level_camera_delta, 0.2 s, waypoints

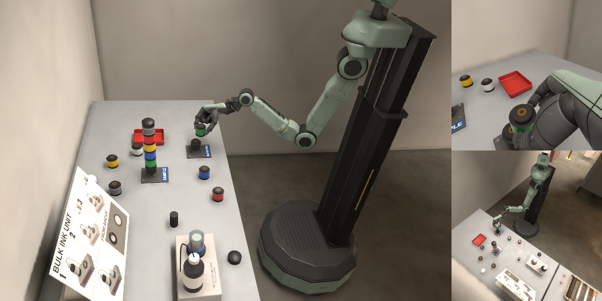R -38 985 1421, -42 77 -48, -75 0 66, 28, tips 19 24 148, 19 86 150, 8 54 76, -13 51 68. Base. Camera 1106, 5 61 79, 100 -8 0

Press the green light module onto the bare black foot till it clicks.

R487507485500500500485t503524494i504476494m500500500r500500500 B500500500
